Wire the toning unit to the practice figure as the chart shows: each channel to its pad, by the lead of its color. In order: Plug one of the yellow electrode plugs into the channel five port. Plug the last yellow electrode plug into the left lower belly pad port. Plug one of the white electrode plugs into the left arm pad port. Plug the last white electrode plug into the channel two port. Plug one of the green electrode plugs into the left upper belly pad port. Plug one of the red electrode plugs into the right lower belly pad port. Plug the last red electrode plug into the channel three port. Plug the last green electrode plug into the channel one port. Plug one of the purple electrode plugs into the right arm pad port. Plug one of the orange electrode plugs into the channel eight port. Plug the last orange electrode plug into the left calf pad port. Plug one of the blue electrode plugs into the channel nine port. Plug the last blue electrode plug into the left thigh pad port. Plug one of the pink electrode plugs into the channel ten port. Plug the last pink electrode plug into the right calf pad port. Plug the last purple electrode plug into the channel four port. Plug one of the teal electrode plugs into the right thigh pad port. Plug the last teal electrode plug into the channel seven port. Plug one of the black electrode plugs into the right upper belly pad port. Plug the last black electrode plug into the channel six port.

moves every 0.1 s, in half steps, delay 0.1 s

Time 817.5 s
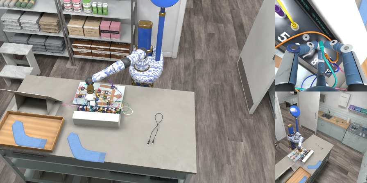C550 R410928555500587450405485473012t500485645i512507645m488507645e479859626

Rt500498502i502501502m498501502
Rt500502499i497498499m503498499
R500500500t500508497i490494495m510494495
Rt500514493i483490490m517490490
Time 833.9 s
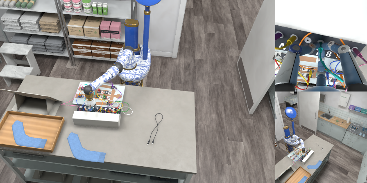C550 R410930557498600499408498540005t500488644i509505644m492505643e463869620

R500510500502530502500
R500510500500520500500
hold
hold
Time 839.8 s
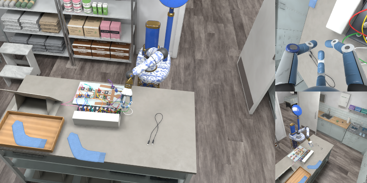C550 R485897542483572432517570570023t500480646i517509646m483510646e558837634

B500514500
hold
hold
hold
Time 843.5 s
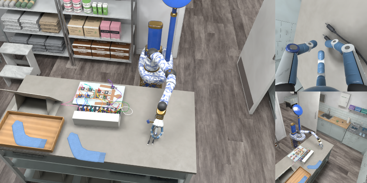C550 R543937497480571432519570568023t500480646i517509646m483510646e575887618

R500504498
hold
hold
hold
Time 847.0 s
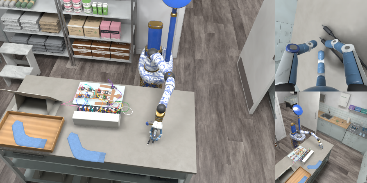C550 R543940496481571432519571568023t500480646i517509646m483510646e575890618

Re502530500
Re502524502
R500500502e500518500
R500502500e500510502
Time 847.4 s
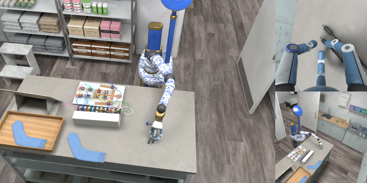C550 R543940496481571432519571568023t500480646i517510646m483510646e576896618

Re500508502
R498498500
hold
hold
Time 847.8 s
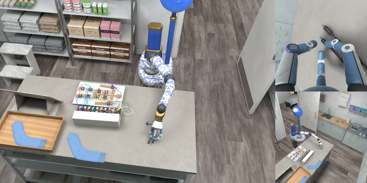C550 R543940496481571432519571568023t500480646i517510646m483510646e576897618

R496502498500496500500
R492502497500492500500
R492504497500492498500
R494506497500492498500
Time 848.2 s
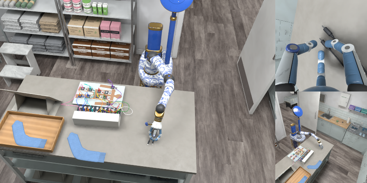C550 R542941496484571431517571569023t500480646i517510646m483510646e574896617

R496510496
R498516498
R498518500
R498518502
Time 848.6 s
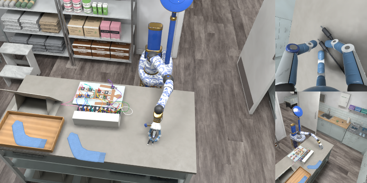C550 R542944495486571431515571569023t500480646i517509646m483510646e573897617

Ri500501500
R500508500i501503501
Rm500503501
Ri501505502m500504501
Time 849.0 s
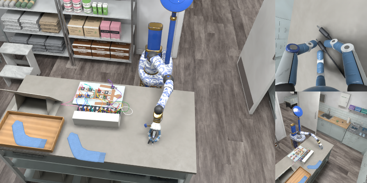C550 R542945496485571431515571569022t500480646i517507646m483507646e573897617

Rt500502500i499503501m502503501
R500508498t500505500i497501501m504501501
R500510498i496501501m504500501
R500512498t500505500i496501501m504500501
Rt500505500i496501501m504500501
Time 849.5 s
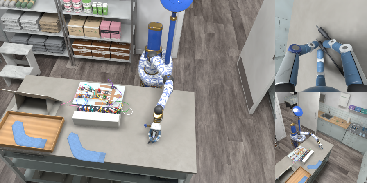C550 R542945496485571431515571569012t500485646i513504646m487504646e573897617

R500512498t500505500i496501501m504501501
Rt500503499i496501499m505501499
R500512498t500512493i483495491m517494491
Rt500521487i473489481m527489481
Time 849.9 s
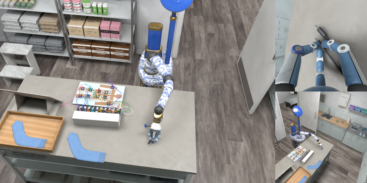C550 R542945495485570431515571569006t500489646i511502645m489502646e573898617

Rt500523485i470487478m530487477
Rt500518490i475490484m525491483
R500512500m524492484
R500510500t500517490i475491483m525492483
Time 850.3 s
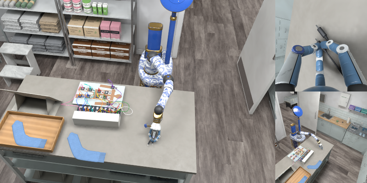C550 R541945495485570430515571568002t500492644i510500645m491500645e573897617

R500500500t500518489i474491482m526491482
R500488500i474490481m527491481
R500478500t500518488i473489479m527490479
R500474500t500517489i473489480m527489480
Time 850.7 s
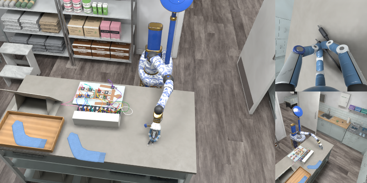C550 R541943495485571431515571569001t500494644i510501645m490501645e573896617

R500484500t500516490i474490481m526490481
R500494500t500515490i475490482m525490482
Rt500514491i476490483m524491483
Rt500513492i477491484m524491484
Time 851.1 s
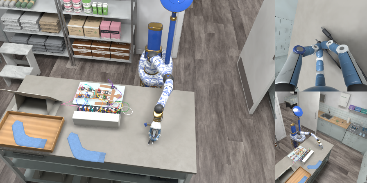C550 R541941495485571431515571569000t500494644i509501645m490501645e573895617

R500502500i477491485m523492485
R500508500i478491485
R500514502t500512492i478492485m522492485
R500516502t500512493i479492486m522492486
R500514500t500511493m521492486
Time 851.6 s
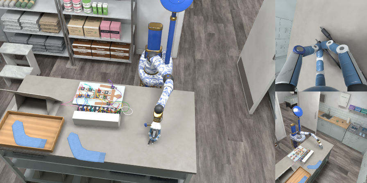C550 R541942495485571431515571569001t500494644i510501645m491501645e573895617

R498508500t500505496i486496491m514496491
Rt500494500i499503498m501503498
Rt500486502i508508501m492508501
Rt500487503i509509502m491509502
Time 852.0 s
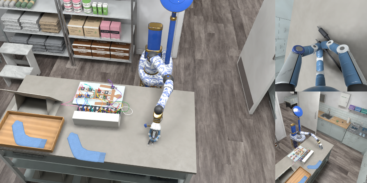C550 R541944496486571431515571569004t500491644i510502644m490502644e573896617

R500500500i509509502m491509502
Ri504504501m496504501
Ri503503501
Ri502503501m499502501
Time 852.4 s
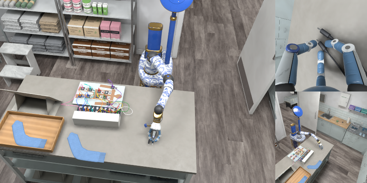C550 R541944496485571431515571569024t500480647i517509646m482509646e573896617

R500500500i502503502
R500496500m499503501
R500488500i502503502e500498500
R502476502t500501499i500501500m499501500e504498502
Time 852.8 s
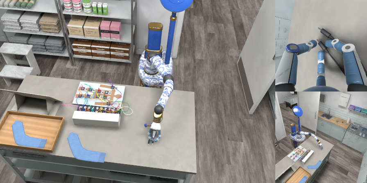C550 R541943496485571431515571569026t500479647i519511647m482511647e573896617

R521458510500504500500t500501500i499499499m501498500
R540444518500510500500i498498499
R546454522500508500500e540488520
R530476515500504500500e527502514
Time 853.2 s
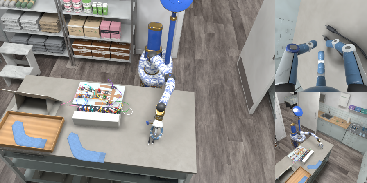C550 R547934498483571431518571568024t500480647i518510647m482510647e580893620

hold
hold
hold
hold
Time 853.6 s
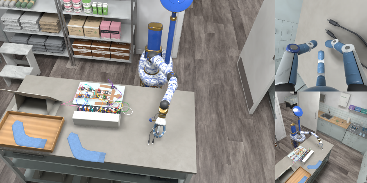C550 R550932500482571432519571568023t500480647i517510646m483510647e581893621

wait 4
R468520483500494500500
R441540467500488500500
R445546471500488500500
R470540485500492500500
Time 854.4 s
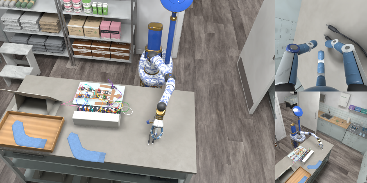C550 R542938495485571431515570569023t500480647i517510646m483510647e572895616

R487532493498496500500
R494526497
R498524500
R500522500
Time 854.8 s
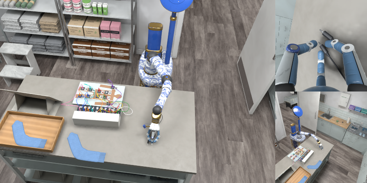C550 R539944494487570430513571569022t500480647i516508646m483508646e570898615

R500520498i502504502m500503501
Rm499505502
Ri503507503m499506502
Ri503508503m498507502
R498514496i504509503m498508502
R493510495502502500500i504510504m498509503
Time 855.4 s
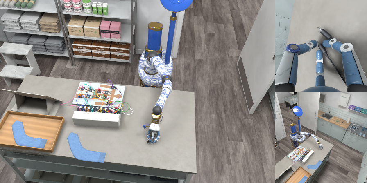C550 R540945494487570430513571569020t500480647i516504645m483505645e570898616

R489506493500504500500i504511504m498510503
R494508497500508500500i505512504m499510503
R500512500502510500500t500503500i501505503m502505502
R502520502t500505500i497500501m505501501e504520502
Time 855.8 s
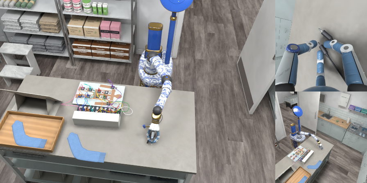C550 R539944494484570430516571568021t500481647i515508646m482508646e570899615

R500528500t500505500i496500501m505500501
R500526498t500505500i495501501m505501501
R500522498t500505500i498505502
R500522496t500510495i489500495m512500495
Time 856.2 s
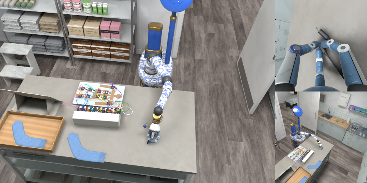C550 R539946494483570431517571568010t500485647i512500645m487500645e571900616

R498524496t500508496i491502497m509502497
hold
Rt500508497
hold
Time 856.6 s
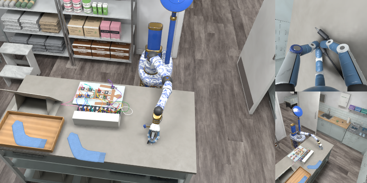C550 R539946494483570430517572568008t500486647i511499644m488500645e571901616

hold
hold
hold
R498510498
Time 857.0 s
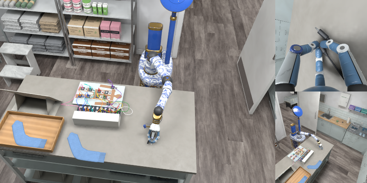C550 R539946494483570430517572568008t500485647i511499644m488500645e571901616

R498498498
R500488498
R500482500t500506497i491500497m509500497
R498484500t500504498i490498496m510498496
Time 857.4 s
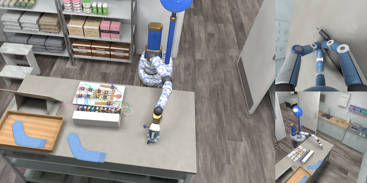C550 R539944494483571431517571569005t500492645i511503646m488503646e570899615

Rt500504498i489497495m511497495
Rt500504498i488496494m512496494
Rt500505498i487496493m513495493
R504498502t500505497i486495492m514495492
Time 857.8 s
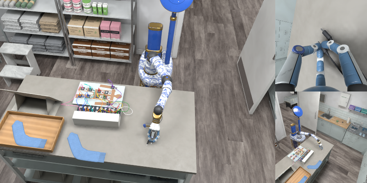C550 R539943494483571431517571569003t500493644i511503646m489503646e570898615

R518486502500490500500t500505497i486495492m514495492
R535476505500478500500t500506497i487494492m513494493
R545484508500472500500t500496503i501502502m499502502
R533496505500482500500t500499503i498500502m501500502
